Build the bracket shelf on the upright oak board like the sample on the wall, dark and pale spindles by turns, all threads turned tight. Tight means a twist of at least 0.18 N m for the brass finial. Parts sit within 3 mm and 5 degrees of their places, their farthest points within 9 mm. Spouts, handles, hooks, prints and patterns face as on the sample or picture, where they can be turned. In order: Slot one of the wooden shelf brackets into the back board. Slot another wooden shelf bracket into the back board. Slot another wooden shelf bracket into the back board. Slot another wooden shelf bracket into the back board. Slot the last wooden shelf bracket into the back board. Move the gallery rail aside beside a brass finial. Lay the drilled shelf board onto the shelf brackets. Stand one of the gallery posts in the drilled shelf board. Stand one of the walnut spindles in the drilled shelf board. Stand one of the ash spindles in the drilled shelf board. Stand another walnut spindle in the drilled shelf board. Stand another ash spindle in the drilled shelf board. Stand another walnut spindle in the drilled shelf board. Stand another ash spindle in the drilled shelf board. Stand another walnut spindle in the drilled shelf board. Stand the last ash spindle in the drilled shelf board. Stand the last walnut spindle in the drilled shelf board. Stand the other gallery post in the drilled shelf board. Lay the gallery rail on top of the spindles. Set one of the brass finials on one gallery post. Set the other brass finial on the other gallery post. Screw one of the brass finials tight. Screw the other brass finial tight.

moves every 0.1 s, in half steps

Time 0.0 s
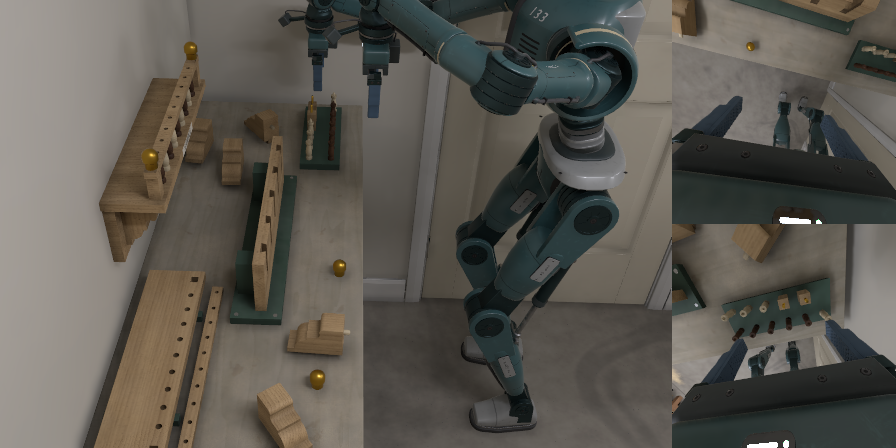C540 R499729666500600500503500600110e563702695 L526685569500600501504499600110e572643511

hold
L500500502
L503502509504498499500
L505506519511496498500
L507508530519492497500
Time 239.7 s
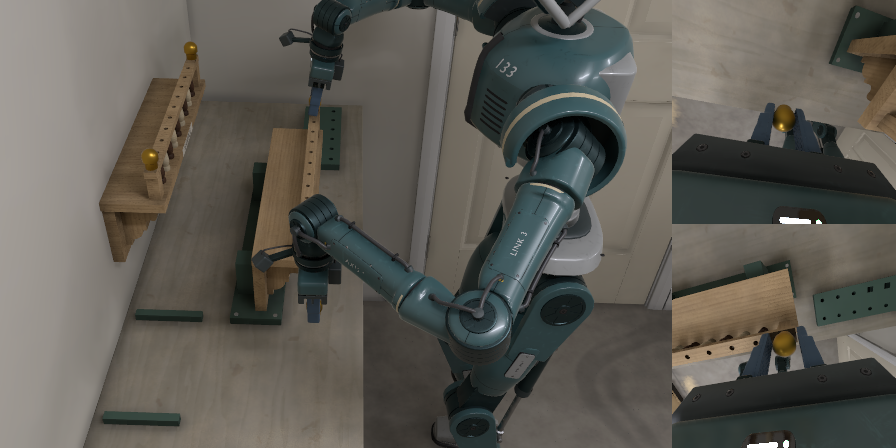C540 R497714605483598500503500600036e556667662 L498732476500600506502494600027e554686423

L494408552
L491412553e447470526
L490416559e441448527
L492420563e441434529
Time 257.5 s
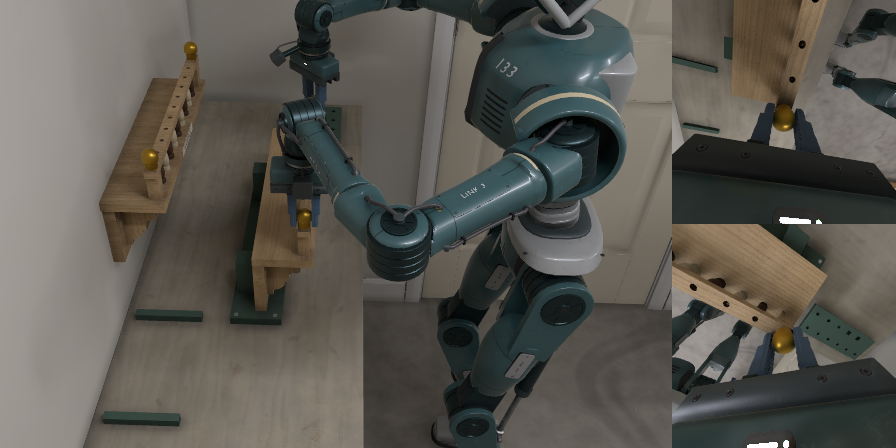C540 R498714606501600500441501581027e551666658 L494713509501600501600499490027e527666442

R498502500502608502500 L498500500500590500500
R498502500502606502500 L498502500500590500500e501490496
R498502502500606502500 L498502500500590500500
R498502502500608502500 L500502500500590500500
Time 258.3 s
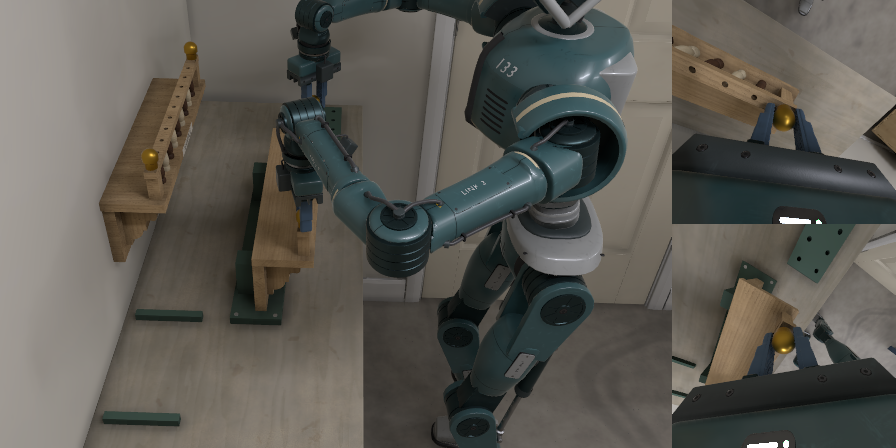C540 R497714605500600500582500557027e551667658 L494713509501600500512500401027e527664442

R500502502502608502500 L500502500500590500500
R500502502500606500500e500500500 L500502500500590500500
R500502502500598500500 L500502500500584500500
R500502502500564500500 L500502500500554500500
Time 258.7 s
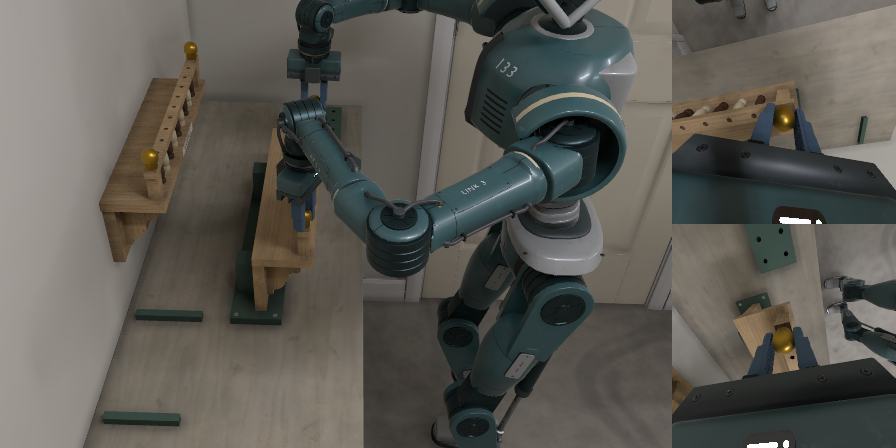C540 R497714606500600500599500484027e551668658 L494713509500600500450500414027e527664442

hold
hold
hold
R500502500502500500510 L498502500500500500510
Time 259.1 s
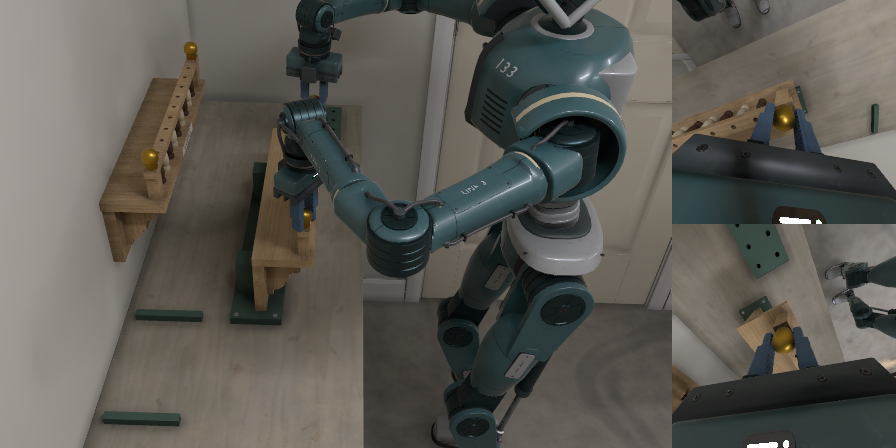C540 R497714606500600500596500474027e551668658 L494713509500600500442500418027e527664442

R500502500502500500509 L498502500500500500509
hold
hold
R500498500500476500500 L502498500500480500500
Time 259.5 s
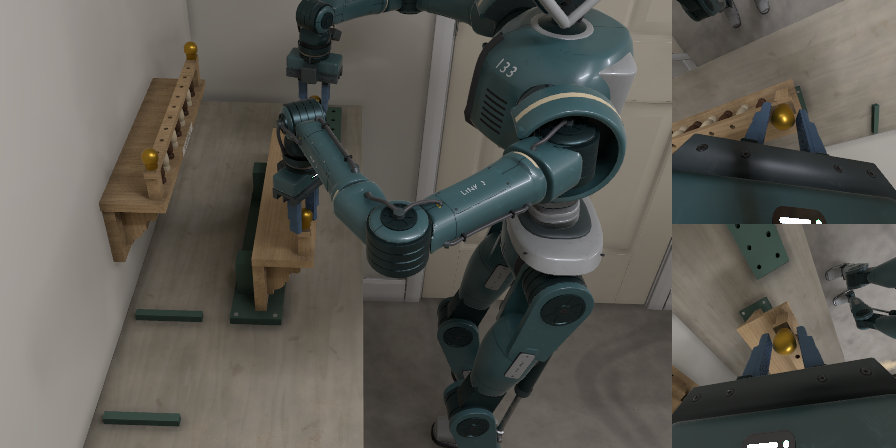C540 R497714606500600501596500473036e551668658 L494713509500600500442500418036e527664442

R500498500500434498500 L500498502500444500500e500496498
R500500500500404498500 L500500502500418500500
R500500500500396500500 L500500500500410500500
R500500500498394500500 L500500500500410500500
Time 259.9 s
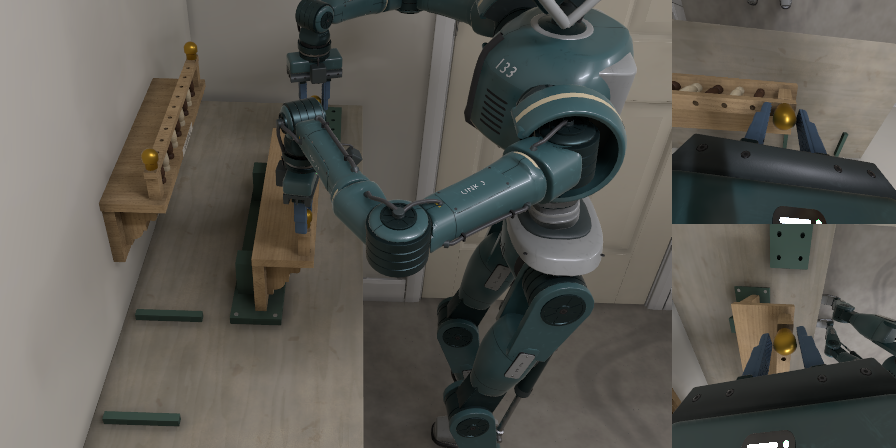C540 R497714606500600501597500524036e551668658 L494713509500600500483500402036e527664442

R500500500500392498500e500492502 L500500500500410500500e503498496
R500500500500394498500 L500500500500410500500
R500500500500394500500 L500500500500410500500
R500500500500394500500 L500500500500410500500
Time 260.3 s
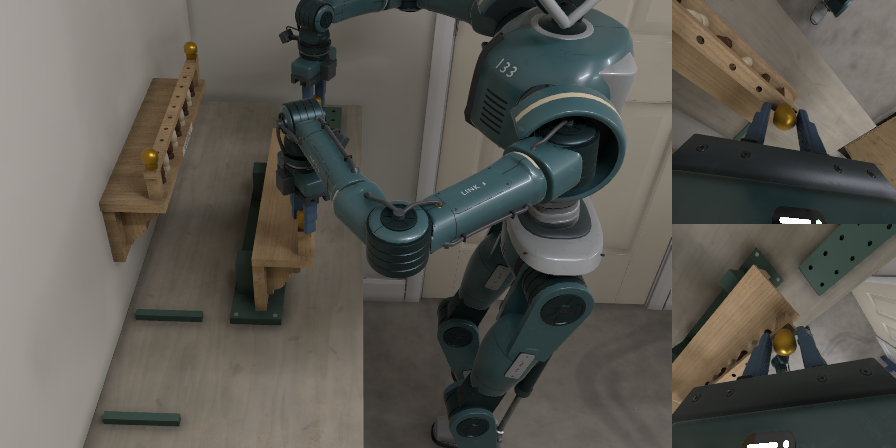C540 R497714606500600500542500591036e551667658 L494713509501600500555500416036e527664442

R500500500500392498500 L500500500500410500500
R500500500500392498500e498494500 L500500500500410500500
R500500500500394500500 L500502500500410500500
R500500500500394500500 L500500500500410500500e500500500
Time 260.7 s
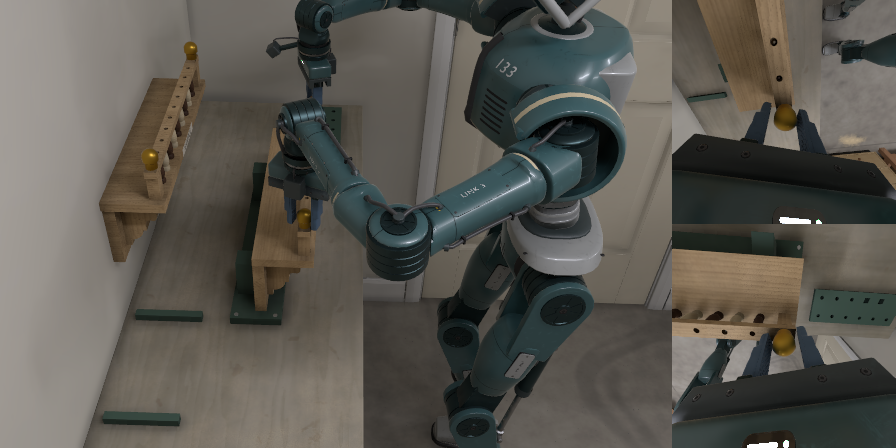C540 R497714606500600500465500594036e551666659 L494713509501600501595500469036e527666442

R500500500500394498500 L500500500500410500500
R500500500500394498500 L500500500500410500500
R500500500500392500500e502494502 L500500500500408500500
R500500500500392500500 L500500500500408500500
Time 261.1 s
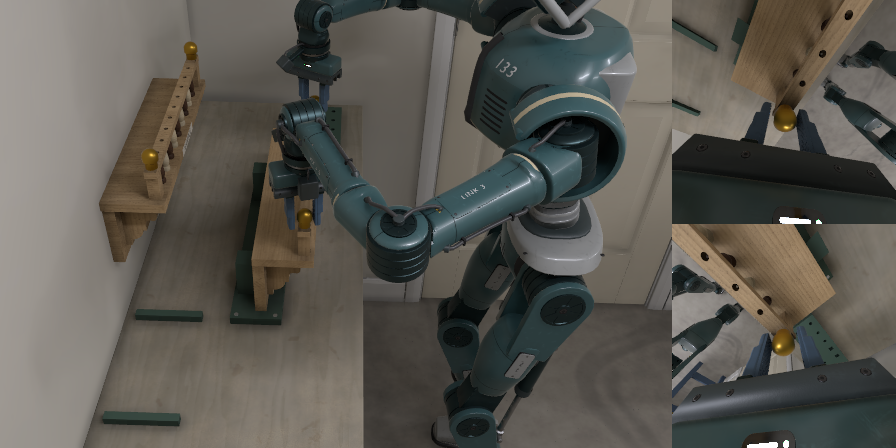C540 R497714606501600500409501540036e551665658 L494713509500600501594499535036e528666442

R500500500500394500500 L500500500500410500500e500496498
R500500500500394500500 L500500500500410500500
R500500500500394500500 L500500500500410500500
R500500500500394498500e498492500 L500500500500410500500
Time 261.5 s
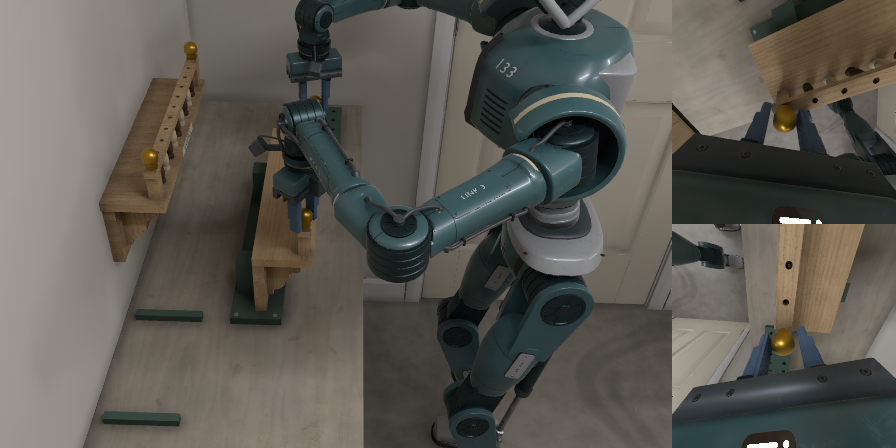C540 R497714606501600500407501463036e551665659 L494713509500600501551499586036e528666442

R500500500500394498500 L500500500500410500500
R500500500500392500500 L500500500500410500500
R500500500500392500500 L500500500500410500500
R500500500500394500500 L500500500500410500500e500500500
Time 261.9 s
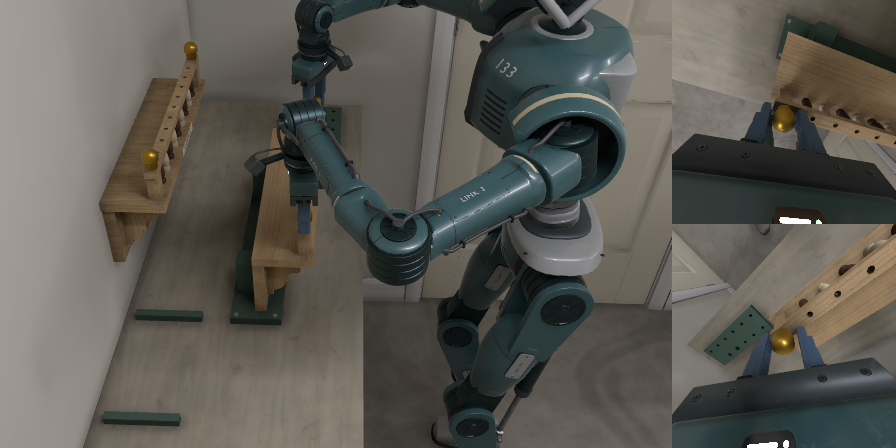C540 R497714606501600501461501408036e550664659 L494713509500600500487500599036e528668442

R500500500500394498500 L500500500500410500500
R500500500500416498500 L500500500500430500500
R500500500500458500500 L500500500500464500500
L500500500
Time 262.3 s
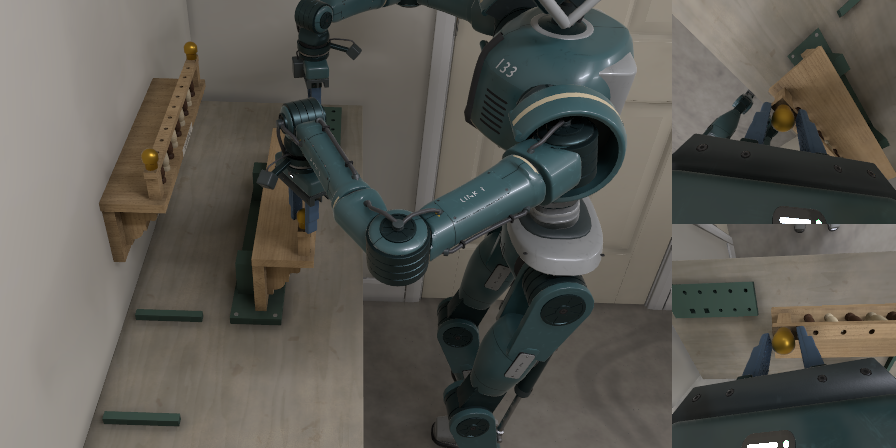C540 R497714606501600501518501402036e550664658 L494713509500600500442500581036e528668442

hold
R500500500500502500464 L500500500500502500464
hold
hold
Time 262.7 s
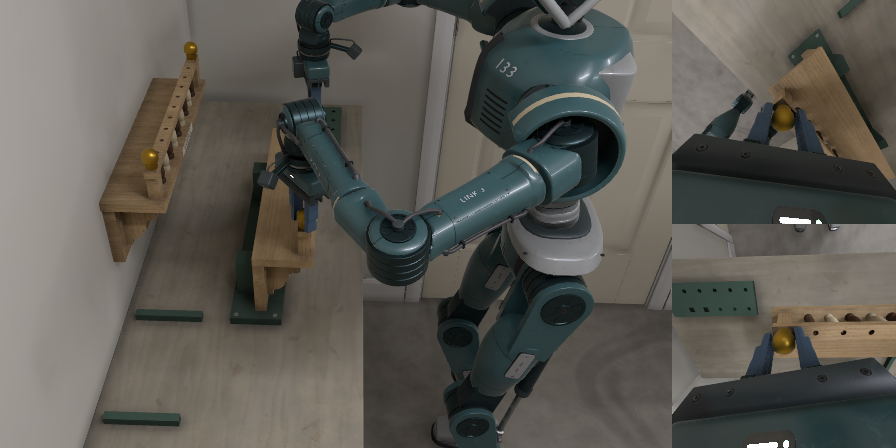C540 R497714606500600501518501402028e550664659 L494713509500600500442500581027e528668442

hold
hold
hold
R500500500500524500500 L500500500500520500500
R500500500500566500500e502496502 L500500500500556500500
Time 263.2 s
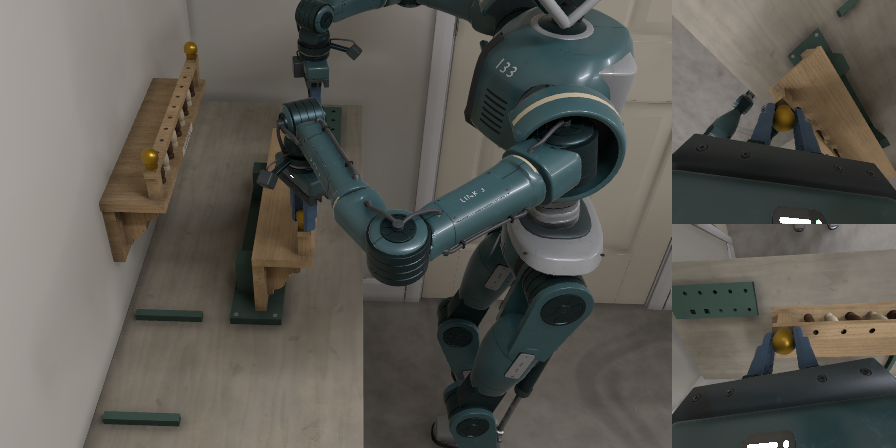C540 R497714606500600501511501401027e550664658 L494713509500600500446500584027e528668442

R500500500500596500500 L500500500500580500500
R500500500500604500500 L500500500500588500500
R500500500500606502500 L500500500500590500500
R500500500500606502500 L500500500500592500500
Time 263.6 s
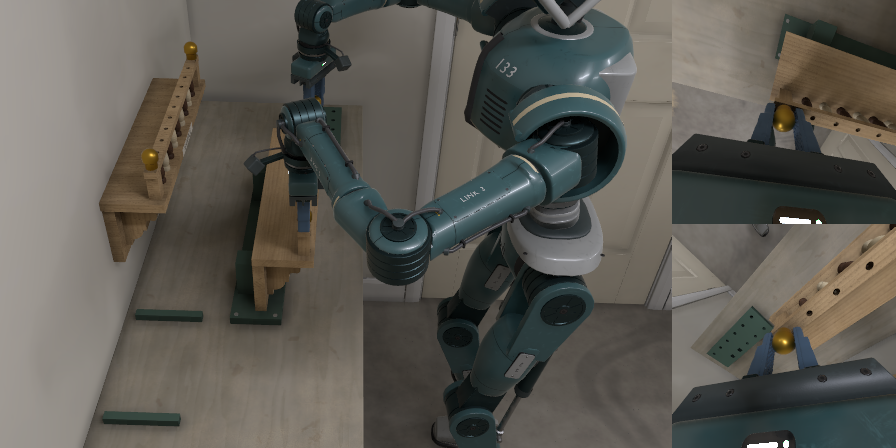C540 R497714606501600501441501419027e550664659 L494713509500600501506499600027e528668442

R500500500500606500500e500498500 L500500500500592500500e501490496
R498500500500608500500 L500500500500590500500
R498500500502608502500 L500500500500590500500
R498500500502606502500 L500500500500590500500
